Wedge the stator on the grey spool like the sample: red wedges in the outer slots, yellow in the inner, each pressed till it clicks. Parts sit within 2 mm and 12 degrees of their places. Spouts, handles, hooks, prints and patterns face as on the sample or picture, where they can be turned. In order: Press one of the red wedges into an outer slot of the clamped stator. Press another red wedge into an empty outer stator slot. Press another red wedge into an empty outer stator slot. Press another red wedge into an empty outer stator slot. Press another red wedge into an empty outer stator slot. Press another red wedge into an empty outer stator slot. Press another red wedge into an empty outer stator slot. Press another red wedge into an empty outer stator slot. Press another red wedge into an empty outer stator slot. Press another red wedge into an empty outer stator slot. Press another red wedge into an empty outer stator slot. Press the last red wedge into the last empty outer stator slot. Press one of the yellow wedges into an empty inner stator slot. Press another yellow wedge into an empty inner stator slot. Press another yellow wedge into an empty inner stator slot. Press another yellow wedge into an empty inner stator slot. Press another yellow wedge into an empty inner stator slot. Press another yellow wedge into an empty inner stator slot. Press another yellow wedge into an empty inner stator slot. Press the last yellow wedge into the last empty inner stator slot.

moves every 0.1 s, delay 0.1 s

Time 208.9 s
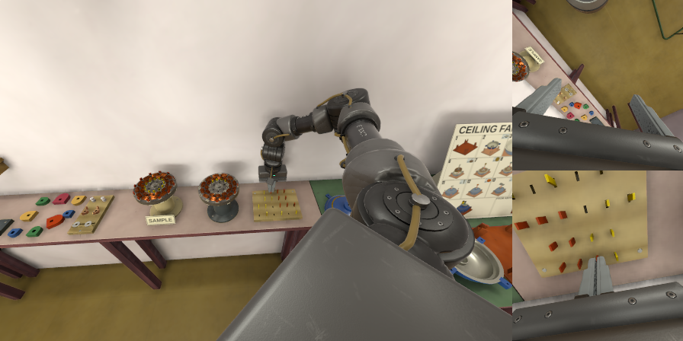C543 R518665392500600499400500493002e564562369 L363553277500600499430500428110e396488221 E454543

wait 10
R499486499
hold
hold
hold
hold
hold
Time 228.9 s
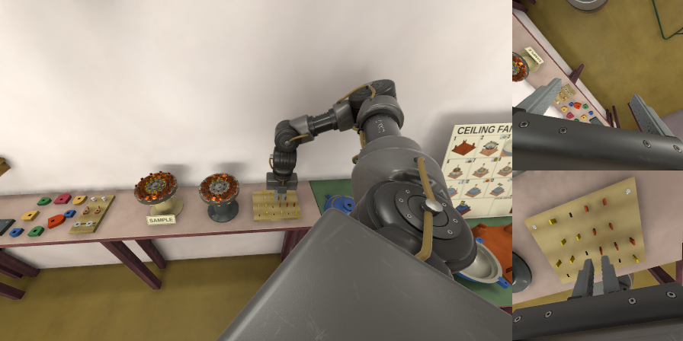C543 R526660374500600500600500502014e576558367 L363553277500600500430500428110e396488222 E454543

R502515500500497500500
R500510500
R499506500
hold
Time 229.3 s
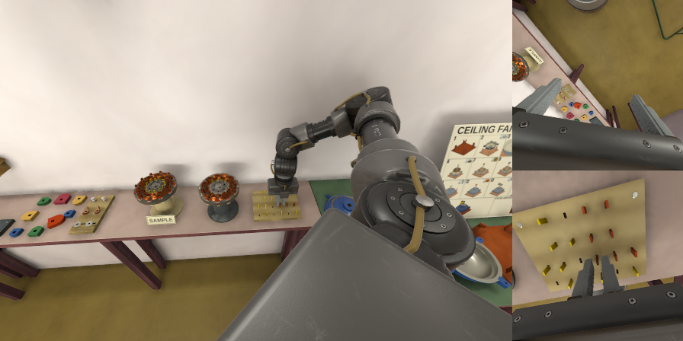C543 R527666374500600500600500507014e575560368 L363553277500600500430500428110e396488222 E454543

hold
hold
R500499500500500501486
hold
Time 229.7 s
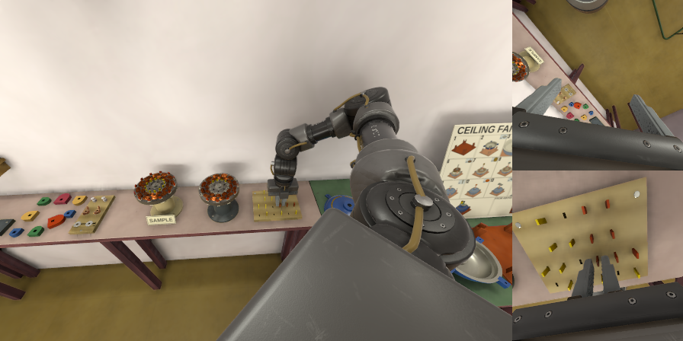C543 R527666374500600500600500507014e575560368 L363553277500600500430500428110e396488222 E454543

hold
hold
hold
hold
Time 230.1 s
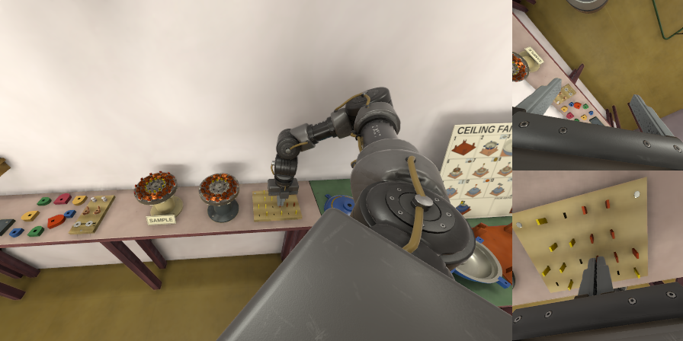C543 R527666374500600500600501507002e576560367 L363553277500600500430500428110e396488222 E454543

R500499500
R500496500
R499489499
R497477499
R492465498500498499500
R483455497500495499500
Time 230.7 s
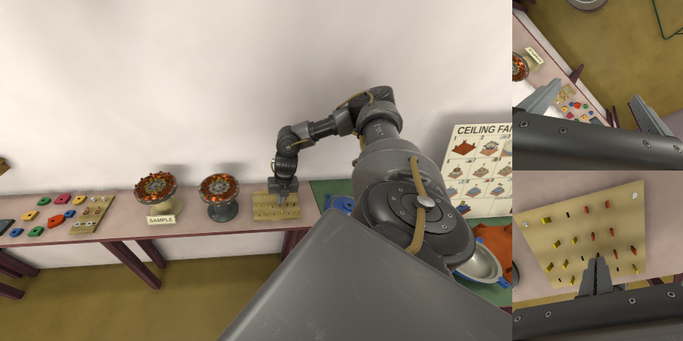C543 R525658374499600500600501508002e577557367 L363553277500600500430500428110e396488222 E454543

R474452496500493500500e486478505 Le500500501
R466453495500492500500
R460457494500491499500
R454462494500491499500e457474509
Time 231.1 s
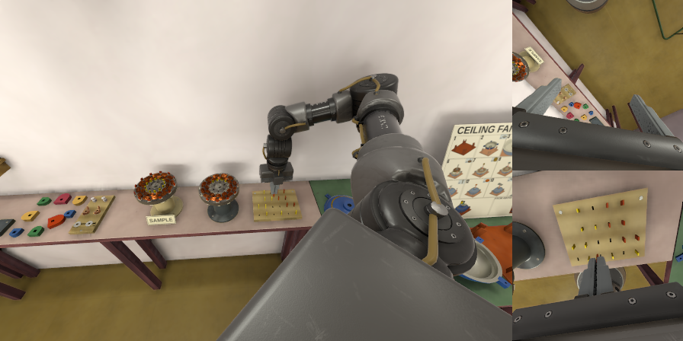C543 R515641373499600500599501516002e569549370 L363553277500600500430500428110e396488222 E454543

R451467493500490500500e453471507
R448471493500490500500e449470504
R446475492500491500500e447470501
R444479492500491500500e445475498
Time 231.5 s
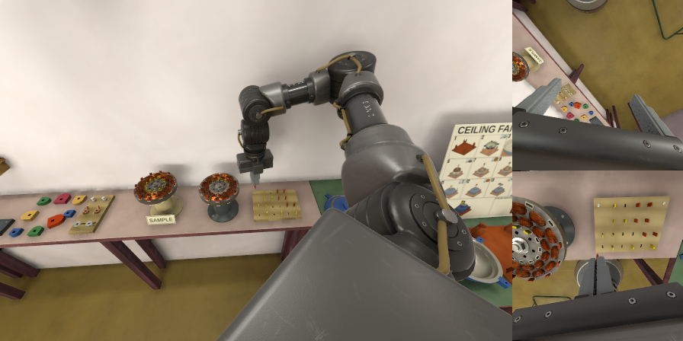C543 R495628370500600500595500530002e549537372 L363553277500600500430500428110e396488222 E454543

R443483492500491501500e444482495
R442489492500491501500
R442494492500491501500
R444501492500490500500
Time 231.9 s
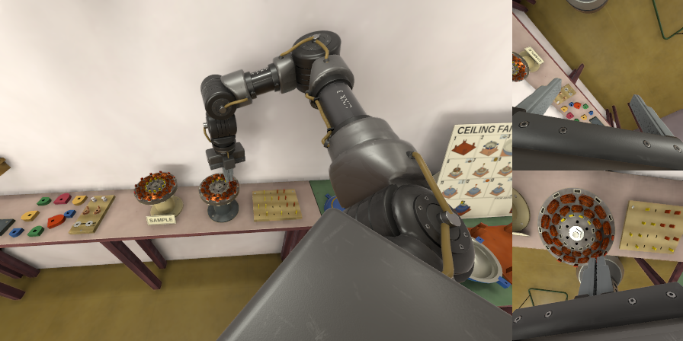C543 R472622367500600500591500541002e527531369 L363553277500600500430500428110e396488223 E454543

R450509493500491500500
R461517494500491500500
R474520496500492501500
R488517499500494501500
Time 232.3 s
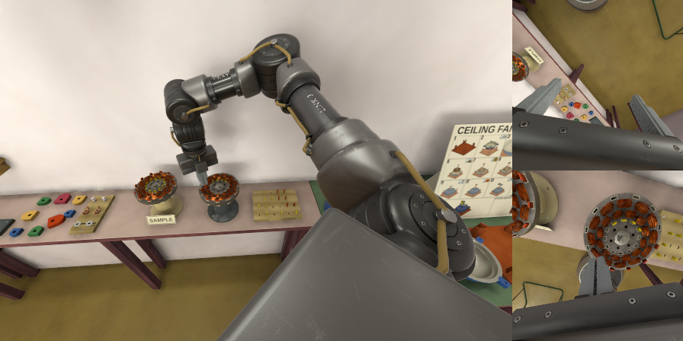C543 R453627364500600500584500554002e510535365 L363553277500600500430500428110e396488223 E454543

R497511500
hold
hold
hold
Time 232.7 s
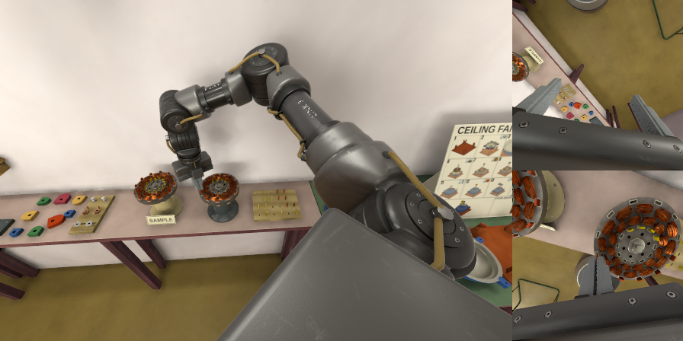C543 R452630364500600500583500556002e508537365 L363553277500600500430500428110e396488222 E454543

hold
R500500500500500500504
R500501500
R500503500
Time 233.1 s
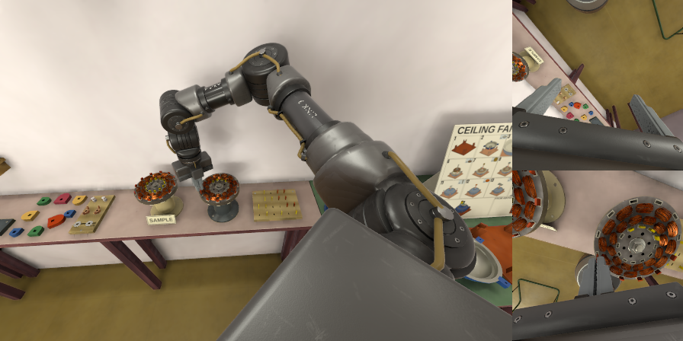C543 R452630364500600500583500556002e509537365 L363553277500600500430500428110e396488222 E454543

R500504500501500499500
R500505500502500498500
R500505500502500498500
R500506499502500497500
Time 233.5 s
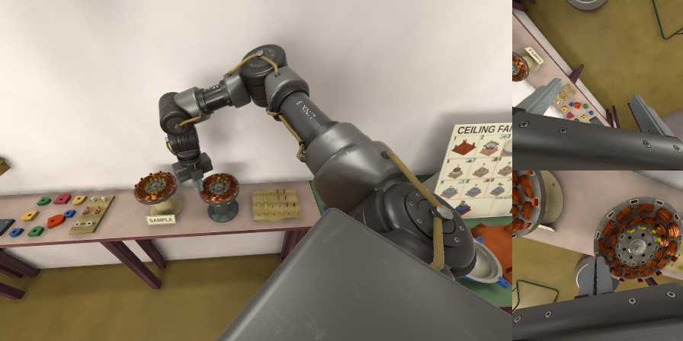C543 R452632364501600501583498556002e507538365 L363553277500600500430500428110e396488222 E454543

R500506500502500497500
R500507500502500497500
R501506500502500498500
R501506500502500498500
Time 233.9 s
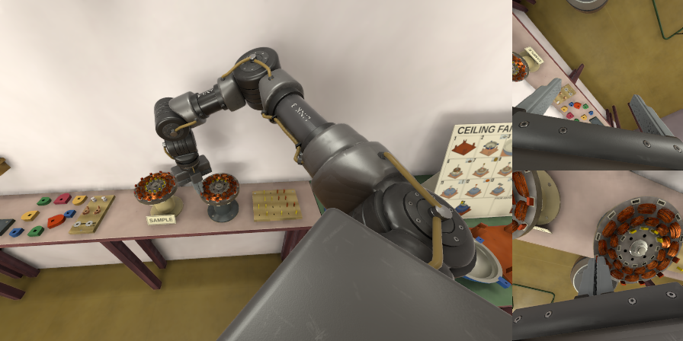C543 R452634364505600504583494556002e503539363 L363553277500600500430500428110e396488222 E454543

R501506500501500498500
R501507500501500498500
R500506500501500498500
R500507500501500498500
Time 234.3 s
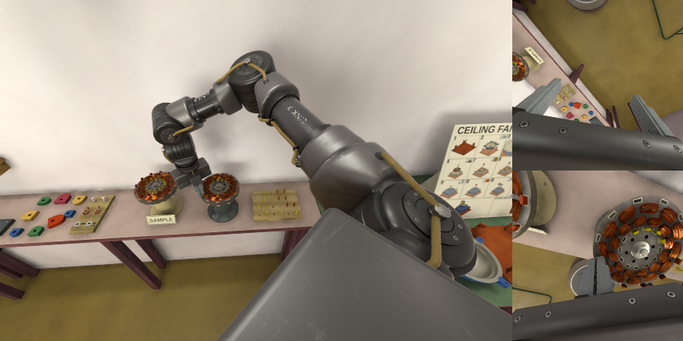C543 R452637364507600506583491555002e501540363 L363553277500600500430500428110e396488223 E454543

R500508500501500498500
R501509500
R501507500500500499500e496500498
R501505500
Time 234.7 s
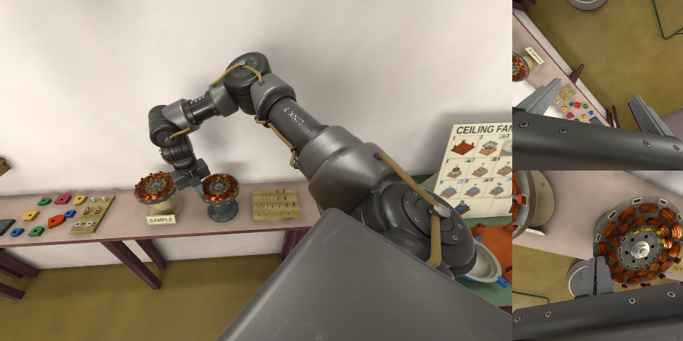C543 R451637365509599507583489555002e499540362 L363553277500600500430500428110e396488223 E454543

R501502500
R501500500
R501499500
hold
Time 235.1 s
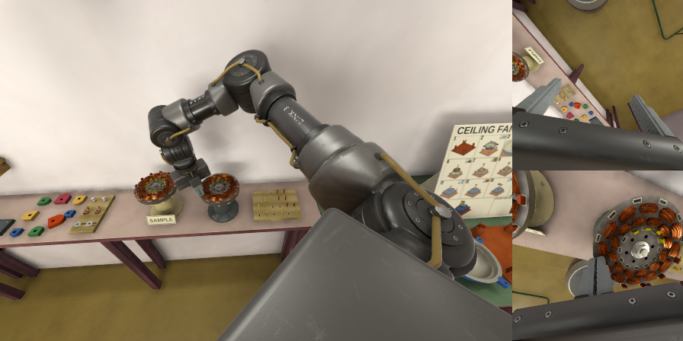C543 R452637364509599507583489555002e500540361 L363553277500600500430500428110e396488222 E454543

hold
R500498500500500499512
hold
hold
hold
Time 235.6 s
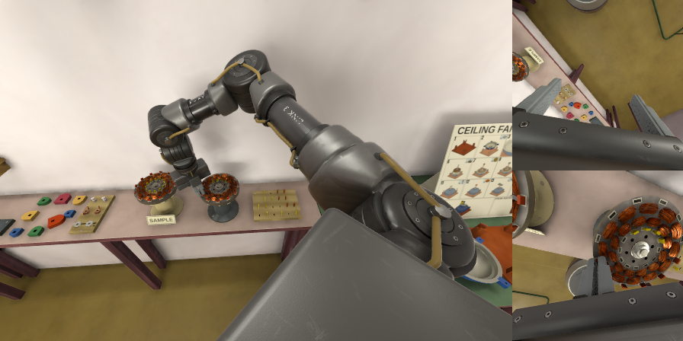C543 R452637364510599506583488555014e499539361 L363553277500600500430500428110e396488222 E454543

R501499500
R501495500
R505489501
R518482502500501501500
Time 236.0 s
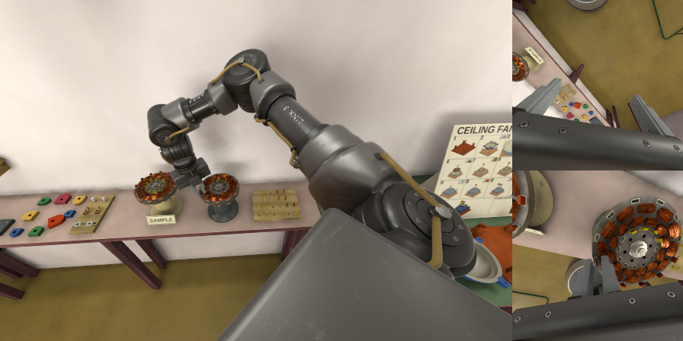C543 R453635364510599507582488555014e500538361 L363553277500600500430500428110e396488222 E454543

R533479504500504501500
R548483506500507502500
R556492508500509502500
R560501508499509502500
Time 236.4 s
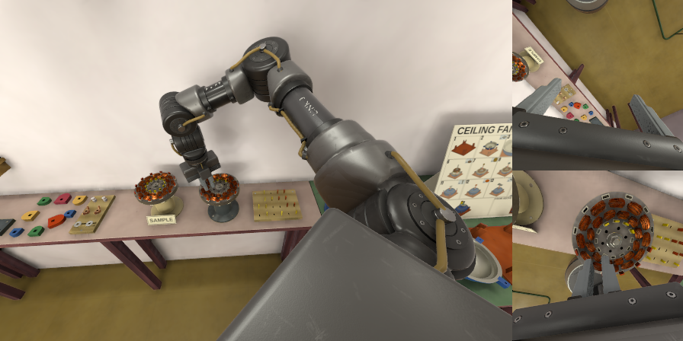C543 R466628366508599506586490550014e518534368 L363553277500600500430500428110e396488223 E454543

R559506508499510502500
R558510507499510502500e562508509
R558513507499510502500e561509505
R557516507499510502500
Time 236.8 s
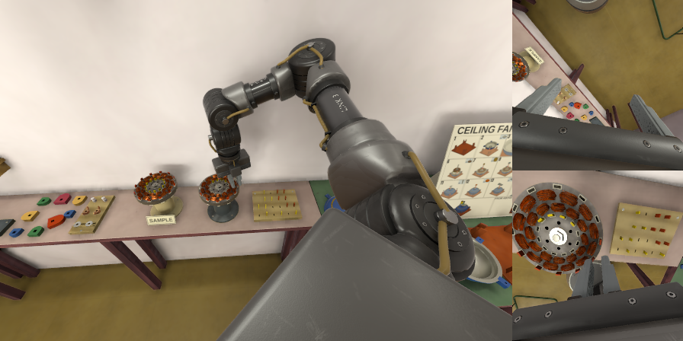C543 R493632369505600504593493536014e543537372 L363553277500600500430500428110e396488222 E454543

R556519507499510502500
R555524507499510502500
R553527507499510502500
R550531507499511502500
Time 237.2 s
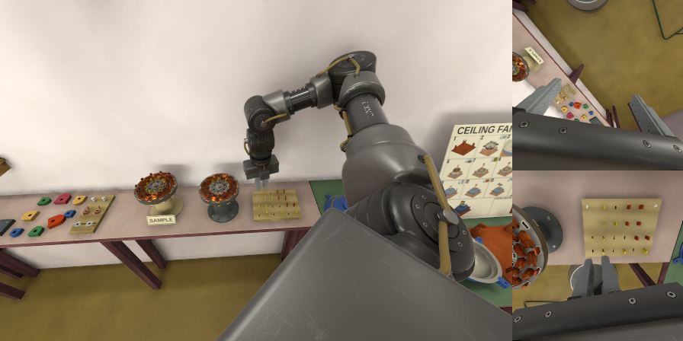C543 R512639372503600502597497525014e567545370 L363553277500600500430500428110e396488222 E454543

R546535506499510502500e545529487
R540540505499510501500e537531487 Le501500501
R532541504499509501500
R522538503500506501500
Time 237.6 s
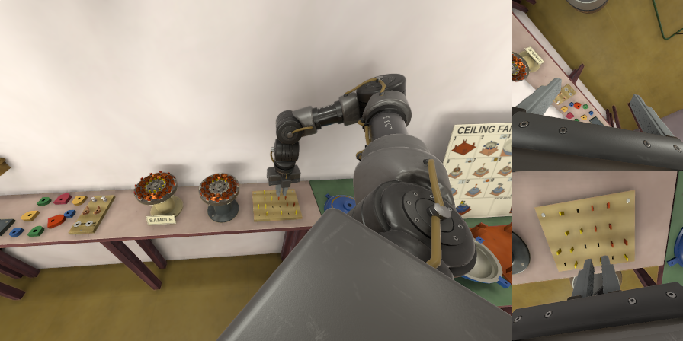C543 R529654374501600500599499511014e582556365 L363553277500600500430500428110e396488223 E454543

R512531502500503501500
R505521500
R501512500
hold
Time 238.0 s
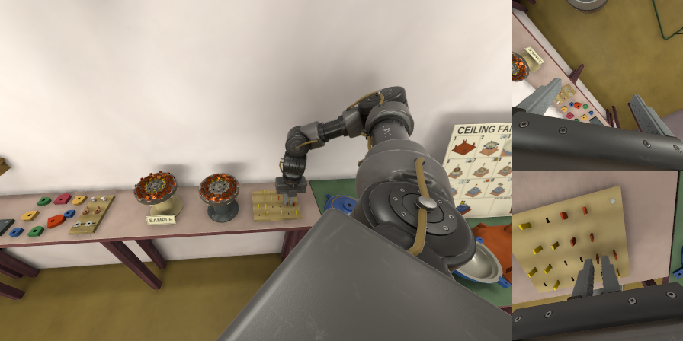C543 R534666375500600500600500506014e582559365 L363553277500600500430500428110e396488222 E454543

hold
hold
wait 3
R499499499
hold
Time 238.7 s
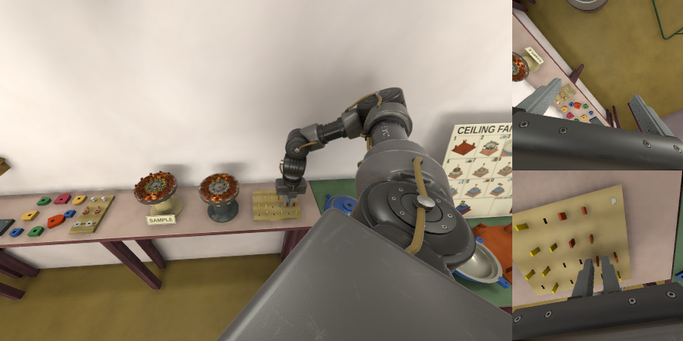C543 R534666375500600500600500506014e582559365 L363553277500600500430500428110e396488222 E454543

hold
R500500500
hold
R500501500500500500486
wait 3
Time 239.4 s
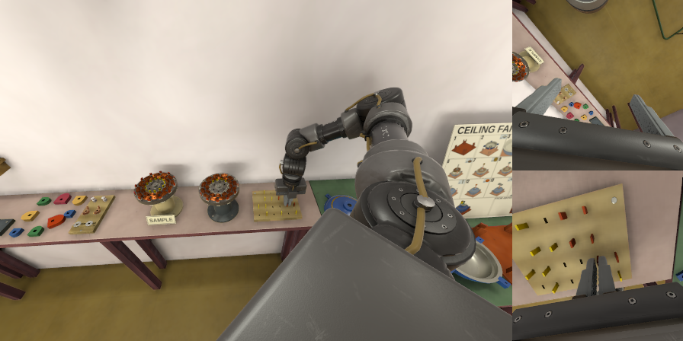C543 R534666375500600500600500506002e582560365 L363553277500600500430500428110e396488222 E454543

R500499500
R500496500
R499490500
R496478500
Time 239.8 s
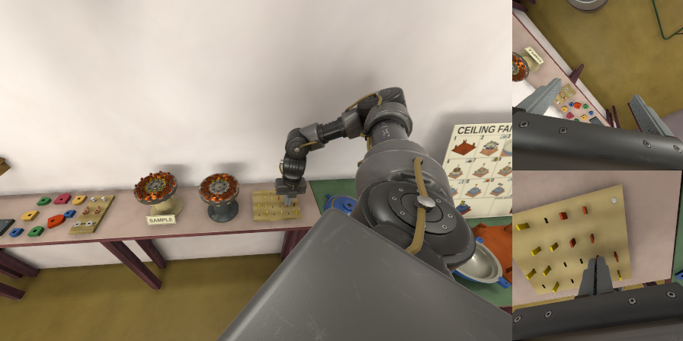C543 R534664375500600500600500506002e583559365 L363553277500600500430500428110e396488222 E454543

R492467499
R484458499
R475454499
R465454499
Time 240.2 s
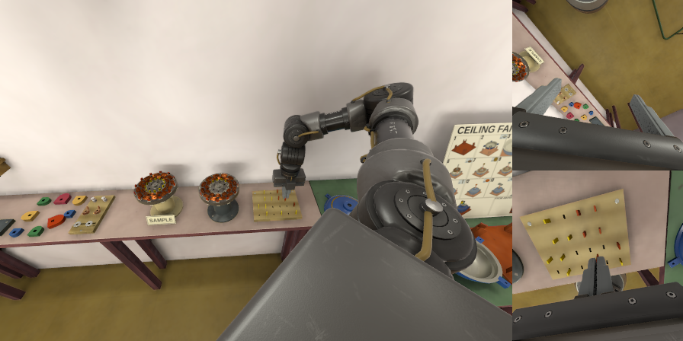C543 R528649375499600500600501506002e582554365 L363553277500600500430500428110e396488223 E454543

R460459499
R454464499e459477513
R452468499e455473512
R448471499e449468509
